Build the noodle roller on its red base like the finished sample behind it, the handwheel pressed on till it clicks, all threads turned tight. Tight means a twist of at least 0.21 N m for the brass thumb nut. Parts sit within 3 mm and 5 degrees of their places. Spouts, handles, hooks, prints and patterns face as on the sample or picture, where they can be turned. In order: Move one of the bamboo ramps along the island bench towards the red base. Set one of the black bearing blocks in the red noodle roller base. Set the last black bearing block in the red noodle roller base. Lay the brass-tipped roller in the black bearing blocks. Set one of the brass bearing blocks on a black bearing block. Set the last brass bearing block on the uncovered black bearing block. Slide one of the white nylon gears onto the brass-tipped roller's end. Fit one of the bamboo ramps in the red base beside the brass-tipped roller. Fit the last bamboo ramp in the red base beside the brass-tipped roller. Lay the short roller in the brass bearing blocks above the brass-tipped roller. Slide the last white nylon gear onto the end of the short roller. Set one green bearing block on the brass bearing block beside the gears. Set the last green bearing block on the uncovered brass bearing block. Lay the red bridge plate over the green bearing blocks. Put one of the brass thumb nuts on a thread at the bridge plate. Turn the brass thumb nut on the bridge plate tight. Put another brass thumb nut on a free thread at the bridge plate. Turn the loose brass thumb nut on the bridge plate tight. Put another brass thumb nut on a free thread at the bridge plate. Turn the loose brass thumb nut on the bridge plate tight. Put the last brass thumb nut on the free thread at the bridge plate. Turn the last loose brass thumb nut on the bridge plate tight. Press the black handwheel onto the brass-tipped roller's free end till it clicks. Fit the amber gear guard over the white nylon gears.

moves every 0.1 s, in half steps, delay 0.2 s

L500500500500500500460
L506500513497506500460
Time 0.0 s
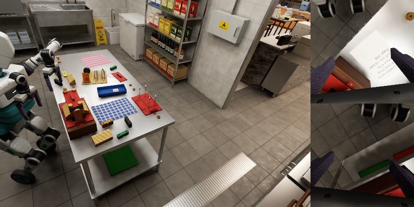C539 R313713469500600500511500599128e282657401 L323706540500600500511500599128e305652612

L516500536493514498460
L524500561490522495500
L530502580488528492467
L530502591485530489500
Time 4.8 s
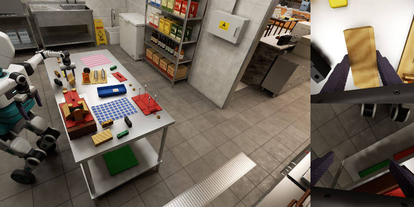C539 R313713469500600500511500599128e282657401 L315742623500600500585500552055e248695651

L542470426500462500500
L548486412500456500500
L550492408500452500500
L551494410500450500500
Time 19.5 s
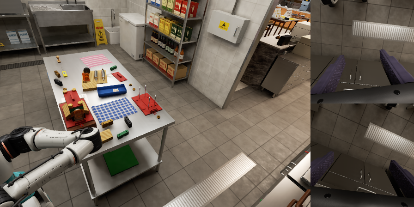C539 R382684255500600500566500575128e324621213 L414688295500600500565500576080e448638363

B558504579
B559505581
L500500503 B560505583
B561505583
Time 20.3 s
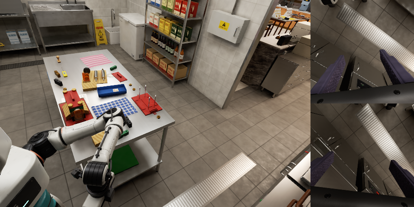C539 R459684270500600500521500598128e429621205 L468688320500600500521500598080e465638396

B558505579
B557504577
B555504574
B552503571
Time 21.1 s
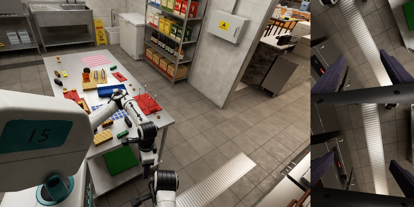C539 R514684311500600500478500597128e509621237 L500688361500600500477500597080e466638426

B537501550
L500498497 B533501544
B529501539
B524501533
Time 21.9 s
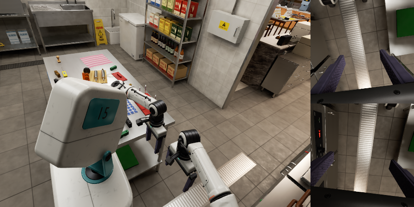C539 R537683350500600500451500587128e554621278 L510688393500600499450500587080e459637447

B504500503
B508500500
B519500500
B532500500
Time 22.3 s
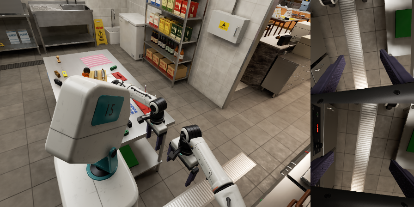C539 R539683353500600500449500586128e558621281 L511688396500600500448500586080e460637448

B543500500
B552500500
B558500500
B562500500
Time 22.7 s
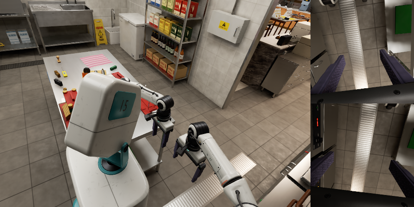C539 R552683361500600500449500586128e573621290 L524688404500600500448500586080e475637457

B563500500
B562500500
B559500500
B553500500
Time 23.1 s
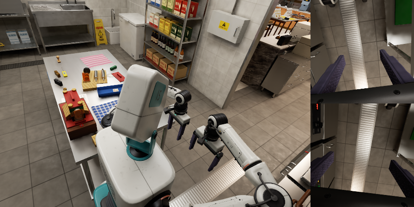C539 R576684375500600500449500586128e597621304 L548688418500600500448500586080e499637471

B545500500
B535500500
B524500500
B511500500
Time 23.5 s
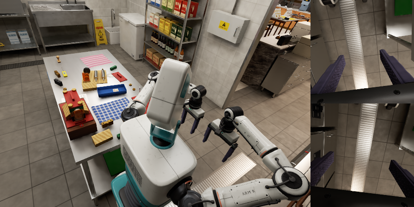C539 R595684386500600500449500586128e615621314 L568688429500600499448500586080e517637482

hold
hold
hold
hold
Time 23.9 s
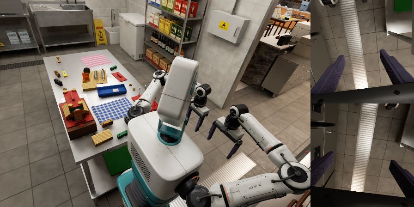C539 R599683388500600500449500586128e617621316 L571688431500600500448500586080e519637483

hold
hold
hold
B501500500
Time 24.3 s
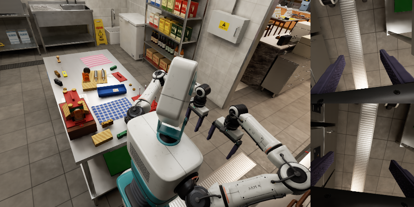C539 R599684388500600500449500586128e617621316 L571688431500600500448500586080e519637483

B505500501
B512500503
B518500504
B523500504
B528500505
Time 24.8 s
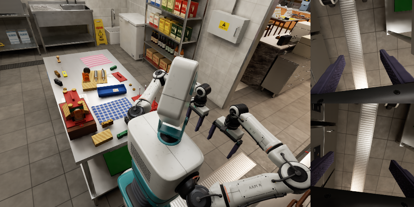C539 R601683391500600500449500586128e621621319 L573688433500600500448500585080e522637486

B533500507
B538500508
B543501509
B548501510
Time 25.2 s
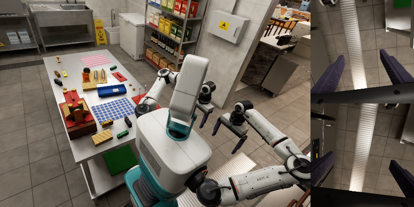C539 R612683399500600500447500585128e634621328 L583688441500600500446500584080e532637493

B552501511
B556500511
B559500512
B562501513
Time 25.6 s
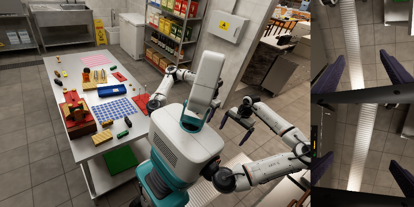C539 R629683414500600500444500583128e654621345 L599688455500600500444500583080e547637506

B565501513
B567501514
B569501514
B570501514
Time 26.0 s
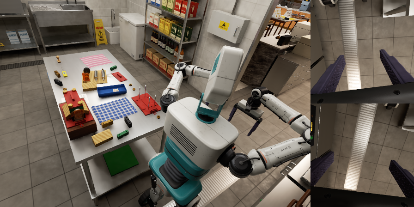C539 R651683434500600500441500581128e679621366 L619688474500600500441500580080e565637523

B571501515
B572501515
B573501515
B572501515
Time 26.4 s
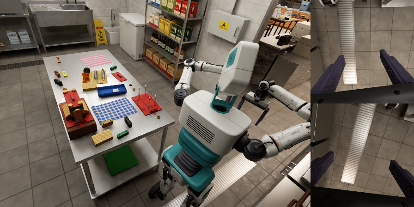C539 R674683457500600500437500578128e706621390 L641688495500600500437500578080e584637542

B571501515
B570501514
B569501514
B566501514
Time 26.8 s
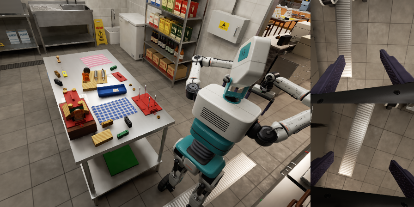C539 R697683481500600500434500575128e731621416 L661688518500600500433500575080e603637562

B564501513
B561500512
B558500512
B554501511
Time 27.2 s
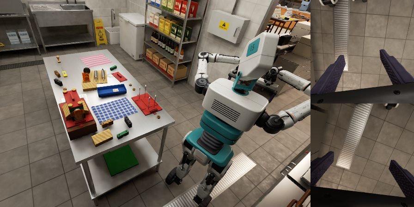C539 R714684502500600500431500573128e748621435 L677688538500600500431500572080e615637577

B550501510
B545500509
B541500509
B536500508
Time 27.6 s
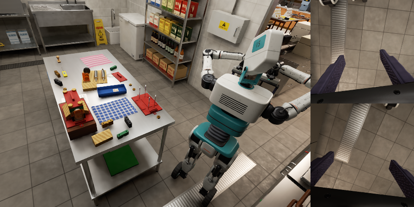C539 R730684522500600500429500570128e766621456 L692688556500600499428500570080e628637593

B532500507
B526500505
B521500504
B515500503
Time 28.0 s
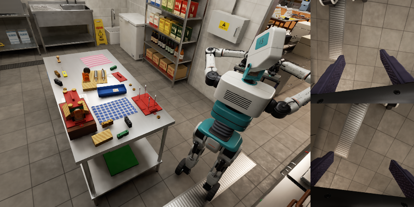C539 R741684537500600500427500568128e779621473 L702688571500600499426500568080e638637606

B509500502
hold
B501500498
B500500492
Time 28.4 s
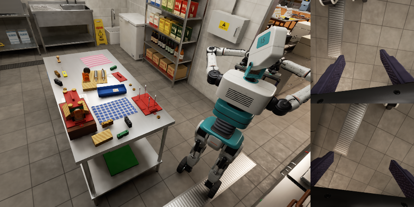C539 R744684542500600500426500568128e782621477 L705688575500600499426500567080e641637610

B500500486
B500500481
B501500475
B501500469
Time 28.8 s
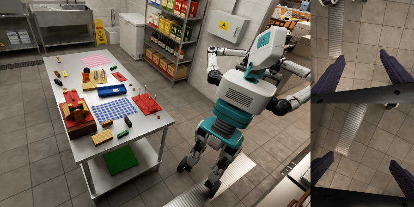C539 R746684539500600500428500570128e782621473 L708688574500600500428500569080e645637610

B500500464
R502500499 L502500499 B500500459
B500500454
B500500449
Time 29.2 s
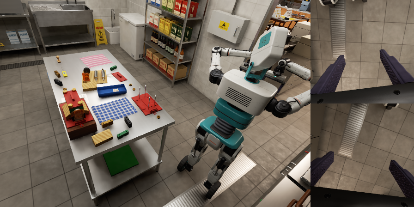C539 R751684531500600500436500577128e780621460 L717688569500600500435500576080e659637612

B500500445
B500500441
B500500436
L502500499 B500500432
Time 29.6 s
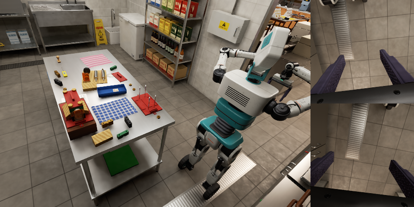C539 R757683519500600500447500585128e776621446 L728688561500600500446500584080e675637612

B500500429
R499500498 B500500427
R499500498 B500500424
B500500422
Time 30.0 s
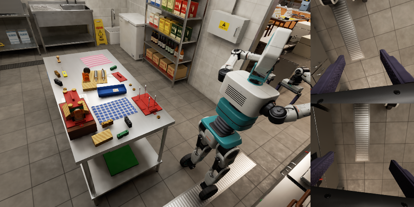C539 R762683496500600500469500595128e762621418 L744688544500600500468500595080e708637604

B500500420
B500500418
B500500417
B500500417
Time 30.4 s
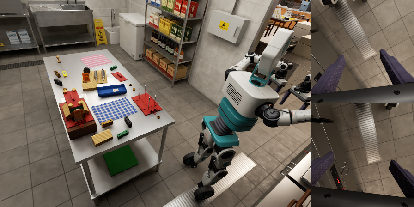C539 R761684472500600500492500600128e742621396 L756688523499600500492500600080e736637590

B500500416
B500500416
B500500417
B500500418
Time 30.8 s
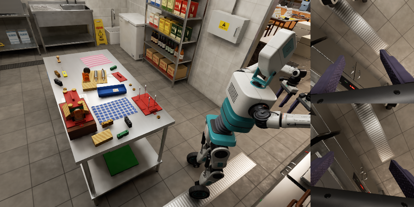C539 R755684448500600500518500598128e717621380 L762688499499600500518500598080e761637569

B500500419
B500500421
B500500424
B500500426
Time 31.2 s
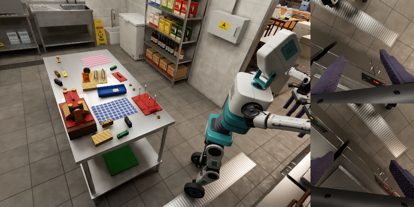C539 R743683427500600500543500590128e689621370 L763688474499600500542500591080e778637542

R500500500 B500500429
B500500432
B500500435
B500500439
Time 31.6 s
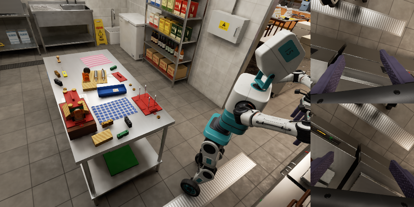C539 R729684413500600500560500580128e669621368 L758688455499600500559500581080e786637522

B500500444
B500500448
B500500453
B500500458
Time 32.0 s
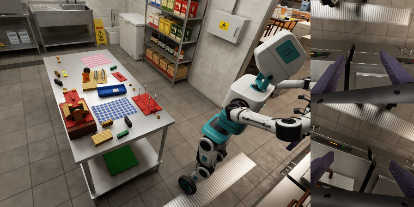C539 R713684401500600500575500566128e642621370 L750688436500600500575500566080e791637494

R501500502 L501500502 B500500463
B500500468
B500500474
B500500479
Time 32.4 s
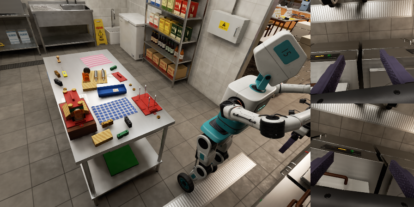C539 R703684396500600500582500557128e631621373 L744688427500600500582500557080e792637482

B500500485
R503500500 L501500502 B500500491
hold
R500500500
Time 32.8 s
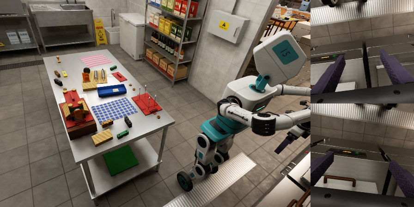C539 R696684394500600500586500551128e623621376 L739688421500600500586500552080e791637473

hold
hold
hold
B495500500
B486500501
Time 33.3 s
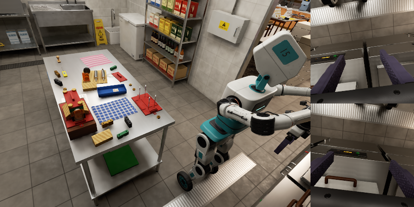C539 R696684393500600500586500551128e623621376 L739688421500600500586500551080e791637473

B476500501
B467500501
B458500501
B451500502
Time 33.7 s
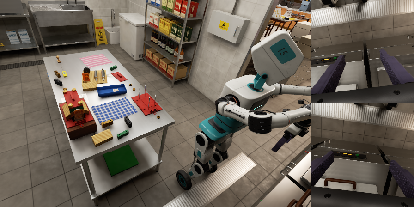C539 R693684400500600500586500551128e619621384 L736688428499600500586500552080e786638482

B445500503
B440500503
B436500502
B434500502
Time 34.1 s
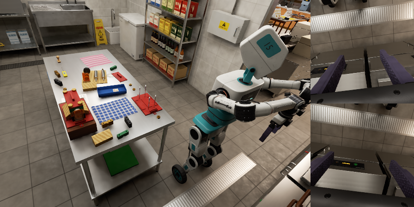C539 R684684417500600500586500551128e611621398 L726688445500600500585500552080e778638497

B433500503
B434499503
B436499503
B439500503
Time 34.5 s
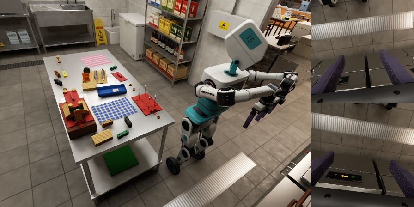C539 R669683442500600500585500552128e597621423 L712688470500600500585500553080e763638523

B443500502
B449500502
B457500502
B465500502
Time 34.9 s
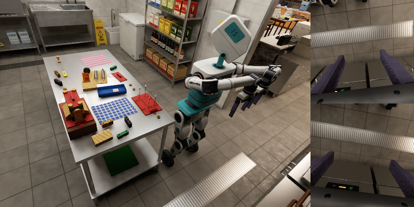C539 R655683466500600500585500553128e583621446 L698688494500600500585500553080e748637547

B473500501
B483500500
B492500500
B495500500
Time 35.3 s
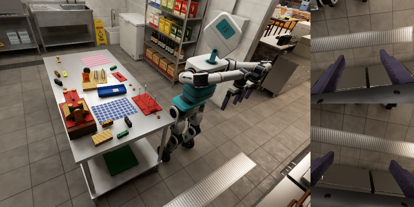C539 R646683481500600500585500553128e574621461 L689688510500600500584500554080e739637563

B489500500
B479500500
B468500500
B459500499
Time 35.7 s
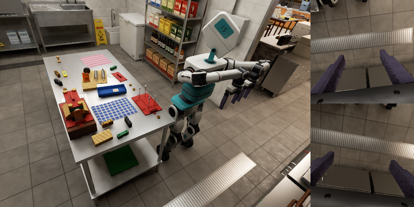C539 R645684482500600500585500553128e573621463 L688688511499600500584500554080e738638565

B452500499
B446500499
B440500499
B436500499
